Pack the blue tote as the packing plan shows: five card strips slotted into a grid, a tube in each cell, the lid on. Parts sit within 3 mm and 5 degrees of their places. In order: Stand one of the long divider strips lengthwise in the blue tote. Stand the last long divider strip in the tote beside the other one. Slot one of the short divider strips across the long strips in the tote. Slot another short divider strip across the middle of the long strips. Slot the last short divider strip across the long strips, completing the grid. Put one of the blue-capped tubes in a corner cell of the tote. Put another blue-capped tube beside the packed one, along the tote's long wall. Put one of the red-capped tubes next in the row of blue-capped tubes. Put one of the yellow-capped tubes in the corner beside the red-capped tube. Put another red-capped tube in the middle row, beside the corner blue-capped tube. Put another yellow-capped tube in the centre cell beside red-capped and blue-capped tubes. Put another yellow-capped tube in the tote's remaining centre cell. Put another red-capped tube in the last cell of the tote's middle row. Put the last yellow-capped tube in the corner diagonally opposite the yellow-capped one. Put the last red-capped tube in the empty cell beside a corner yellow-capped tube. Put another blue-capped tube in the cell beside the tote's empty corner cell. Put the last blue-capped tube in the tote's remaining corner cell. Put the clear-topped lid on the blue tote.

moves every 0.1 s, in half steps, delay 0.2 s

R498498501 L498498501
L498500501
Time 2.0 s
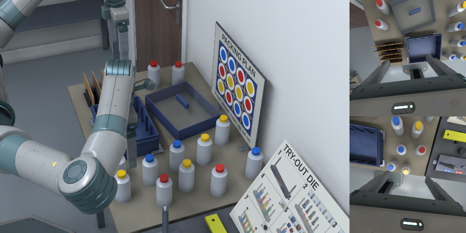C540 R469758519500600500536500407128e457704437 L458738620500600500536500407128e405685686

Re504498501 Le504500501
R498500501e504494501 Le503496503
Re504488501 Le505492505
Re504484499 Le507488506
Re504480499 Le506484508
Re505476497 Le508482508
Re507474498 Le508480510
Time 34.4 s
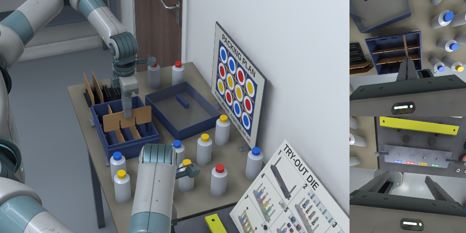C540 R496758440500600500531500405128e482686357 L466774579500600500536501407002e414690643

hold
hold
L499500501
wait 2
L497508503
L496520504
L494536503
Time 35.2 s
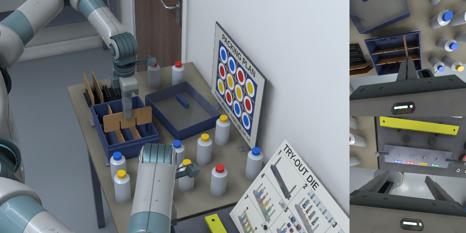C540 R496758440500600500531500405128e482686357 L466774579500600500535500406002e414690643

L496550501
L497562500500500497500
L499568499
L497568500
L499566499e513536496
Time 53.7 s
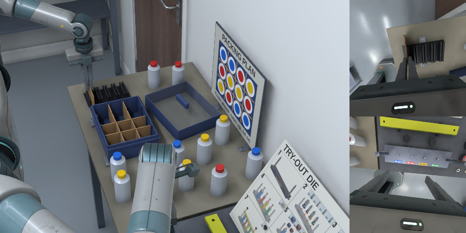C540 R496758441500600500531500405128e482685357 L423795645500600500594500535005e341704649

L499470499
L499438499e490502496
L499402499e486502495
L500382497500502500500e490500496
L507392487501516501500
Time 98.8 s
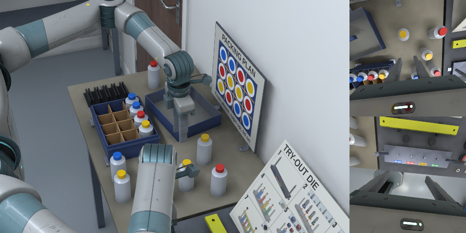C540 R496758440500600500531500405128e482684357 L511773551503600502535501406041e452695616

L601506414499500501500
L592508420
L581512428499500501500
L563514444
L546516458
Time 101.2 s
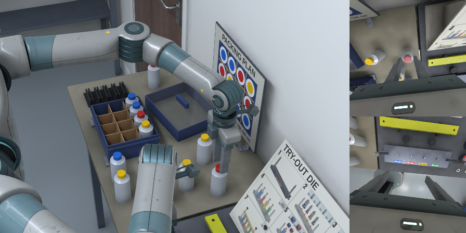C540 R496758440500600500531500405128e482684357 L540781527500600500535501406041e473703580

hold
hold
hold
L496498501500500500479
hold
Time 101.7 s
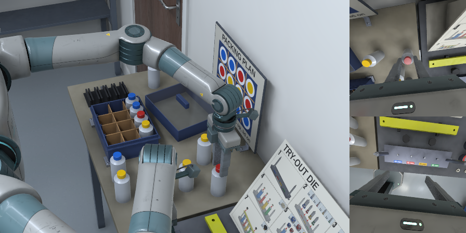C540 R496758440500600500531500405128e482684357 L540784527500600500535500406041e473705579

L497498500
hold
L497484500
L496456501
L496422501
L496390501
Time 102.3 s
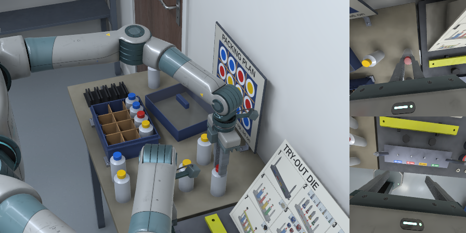C540 R496758440500600500531500405128e482684357 L540784527500600500535501406024e473705579

L497368500
L497356500
L480372517
L450404546e470442560
L420440576e452458601
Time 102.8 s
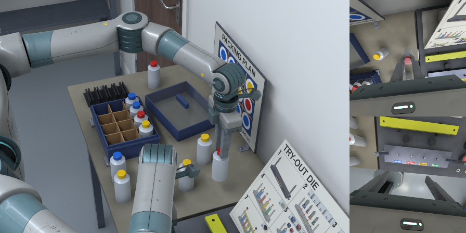C540 R496758440500600500531500405128e482684357 L540764527500600500535500406024e472694580

L401464596
L391480603
L388488606
L390494605
L388496603
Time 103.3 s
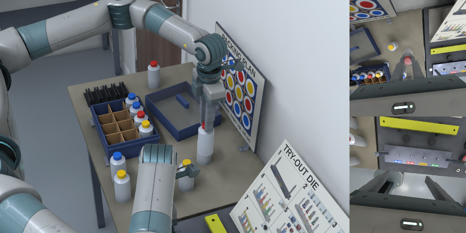C540 R496758440500600500531500405128e482684357 L528751538501600501535500406024e463684599

L388496603
L388498606e398502605
L387498608e392502599
L388500606e385504595
L388500606
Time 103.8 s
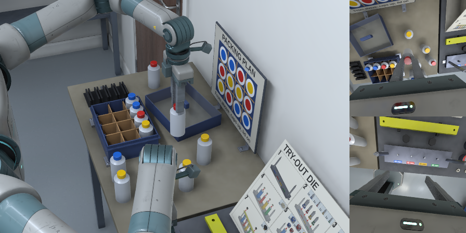C540 R496758440500600500531500405128e482684357 L507749559501600500535500406024e445684622

L388502603
L390504605
L390504605
L390504605e361516563
L388506603
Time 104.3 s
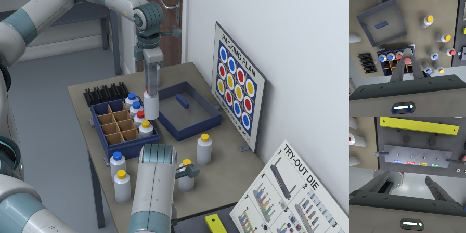C540 R496758440500600500531500405128e482685357 L483750582501600500535500406024e421686640

L392508599
L401510593
L415512579
L434516562
L455516540
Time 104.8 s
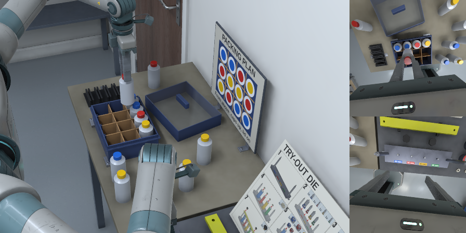C540 R495758441500600500531500405128e482684357 L462751602500600500535500406024e392690651

L475510520
L487504507
hold
hold
hold
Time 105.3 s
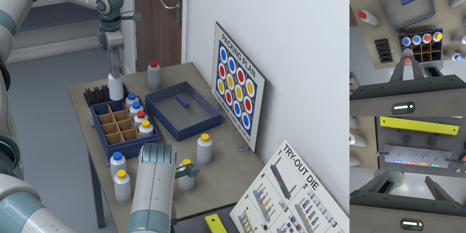C540 R496758441500600500531500405128e482684357 L454754611500600500535500406024e380693653

hold
hold
L500498497
hold
hold
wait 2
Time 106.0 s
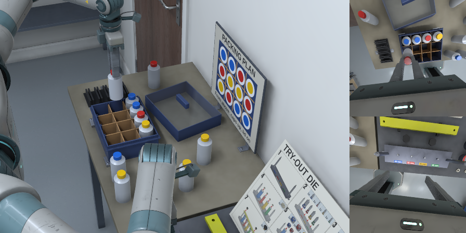C540 R496758441500600500531500405128e482684357 L454754611500600500535500406024e380693653

L497514500
L497530500
L497554500
L500572500
L499588499e501522501
L499594499
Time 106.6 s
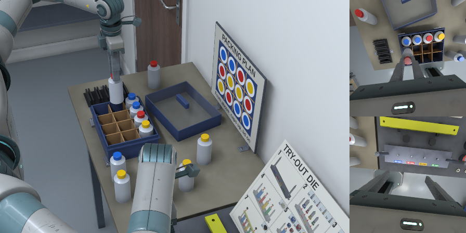C540 R496758441500600500531500405128e482684357 L454759611499600500535500406024e380695653

L499592499500500497500
L497588500
L497572500
L497556500
L499534499
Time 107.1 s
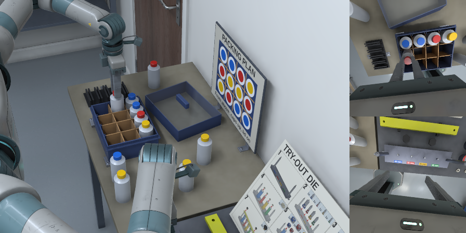C540 R496758441500600500531500405128e482684357 L454778611500600500535500406024e381700653

hold
hold
hold
hold
L499498499
hold
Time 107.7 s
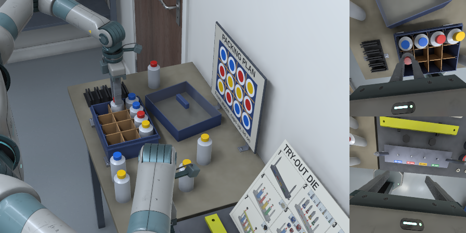C540 R496758440500600500531500405128e482684357 L454783611500600500535500406024e381702653

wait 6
L497498500500500500518
hold
hold
hold
L500492497
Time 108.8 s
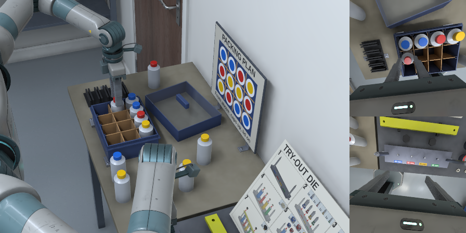C540 R496758441500600500531500405128e482684357 L454783611500600500535500406042e381702653

L504470496
L514450489
L543448470
L574458450
L601472434
L611482426e640486466
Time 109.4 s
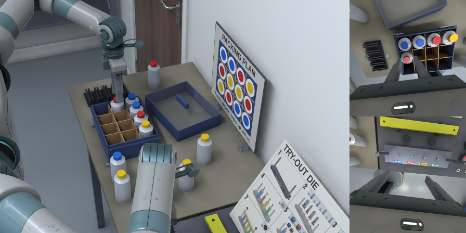C540 R496758441500600500531500405128e482684357 L455779610500600500535500406042e383701653

L614488424
L614490424
L614492424
L614494424
L614498424
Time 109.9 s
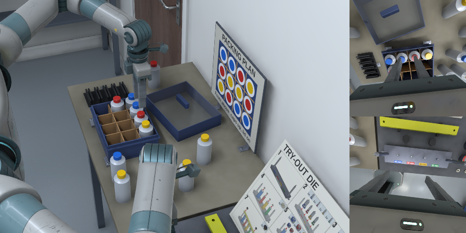C540 R496758441500600500531500405128e482685357 L477774596500600500535500406042e409699646

L614498424
L615500425
L615502425
L615504425e605500410
L611506426e602502404
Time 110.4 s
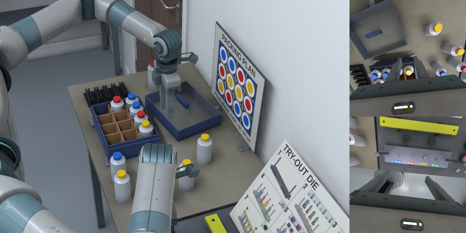C540 R496758440500600500531500405128e482685357 L501774581499600500535500406042e434699633

L604508431
L593510439
L572516452
L552516467
L529512481
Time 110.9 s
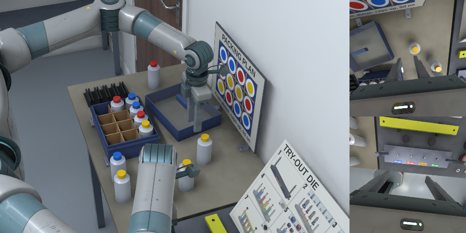C540 R496758440500600500531500405128e482684357 L523775566499600500535500406042e453699615

hold
hold
hold
hold
hold
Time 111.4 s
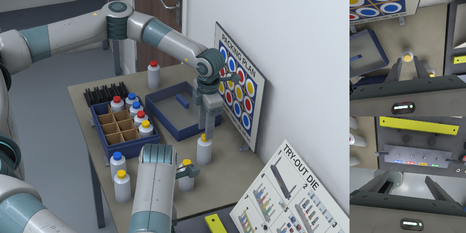C540 R496758440500600500531500405128e482684357 L530777562500600500535500406042e458701608

hold
L497498503
hold
hold
L497498503
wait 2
L496512501
L496526501
L496536501
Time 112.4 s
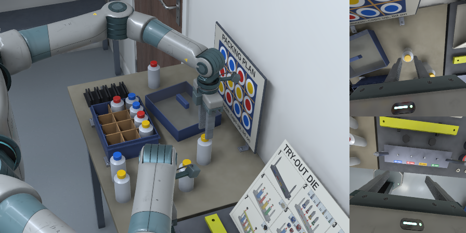C540 R496758440500600500531500405128e482684357 L530777562500600500535500406042e458701608

L497534503
L499526501
L497516500
hold
hold
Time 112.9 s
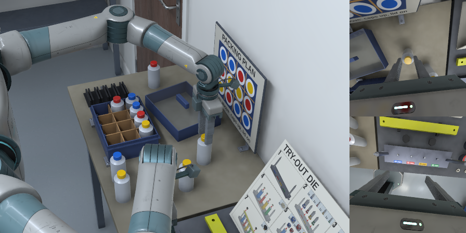C540 R496758440500600500531500405128e482684357 L530784562500600500535500406042e458705608

hold
L497498503500500500478
hold
hold
hold
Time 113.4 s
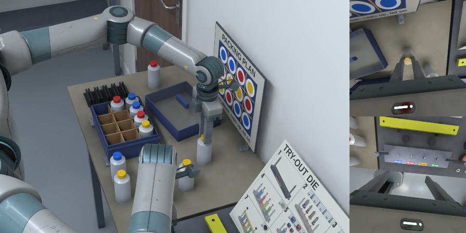C540 R496758440500600500531500405128e482684357 L530784562500600500535500406025e458705608

L497484500
L497458500
L497424500
L496396501
L496374501
L496364501
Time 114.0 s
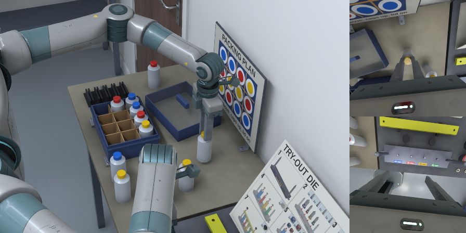C540 R496758440500600500531500405128e482684357 L530780562500600500535500406024e458703608

L479372510
L447398526
L413430544
L389458557
L374476564e412488590
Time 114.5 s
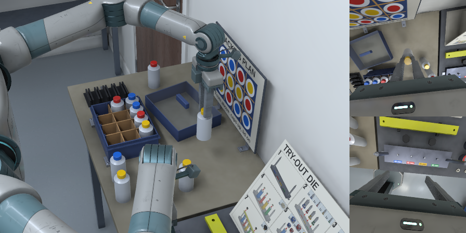C540 R496758440500600500531500405128e482684357 L527756563500600501535500406024e456690611

L369488565e405494589
L366494565e395494588
L366498565e392500582
L366500565
L366500565
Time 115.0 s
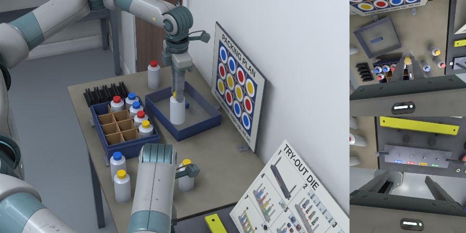C540 R496758440500600500531500405128e482684357 L504750575501600500535500406024e438686629

L366502565
L366506565
L372510562
L381512557
L399516549
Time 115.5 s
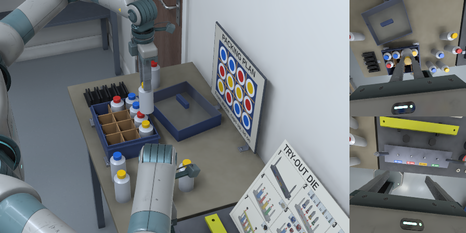C540 R496758440500600500531500405128e482684357 L481750587501600500535500406024e414688643

L421520538
L448518525
L470512513
hold
hold
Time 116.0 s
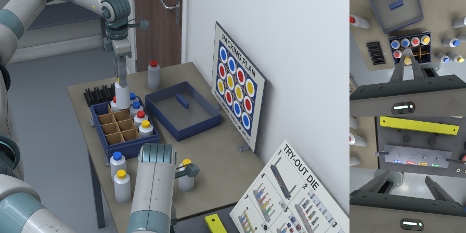C540 R495758441500600500531500405128e482684357 L460753598501600500535500406024e393692650

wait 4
L497498497
hold
hold
L499498499
hold
hold
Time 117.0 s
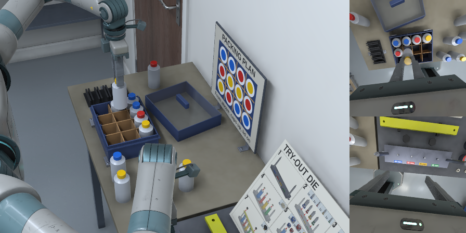C540 R496758441500600500531500405128e482684357 L458754598500600500535500406024e392693651

L499514499
L500530497e501504501
L499554499
L500572500
L500586500
L499594499
L499592499
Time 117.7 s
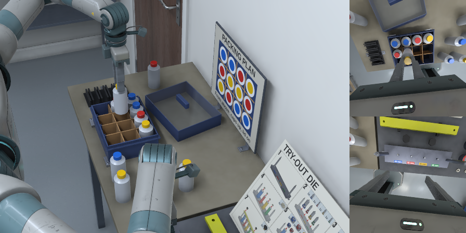C540 R496758440500600500531500405128e482684357 L459761598500600500535500406024e392694651

L497588500
L497572500
L497556500
L497534500
hold
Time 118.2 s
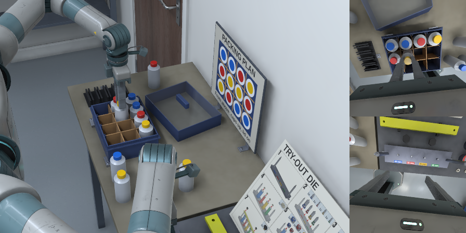C540 R496758441500600500531500405128e482684357 L459779598500600500535500406024e393702651

L499504499
hold
hold
L499500499500500500518
hold
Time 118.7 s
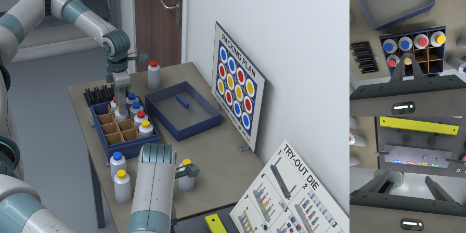C540 R496758440500600500531500405128e482684357 L459783598500600500535500406024e393704651

hold
hold
L500482497
L504454493
L522440471e538472492
L549446439e582470476
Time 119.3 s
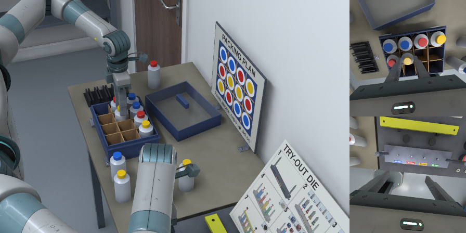C540 R496758441500600500531500405128e482684357 L459784598500600500535500406042e393704651

L572462411
L588476393
L593484387
L595488386
L592492386e638498422
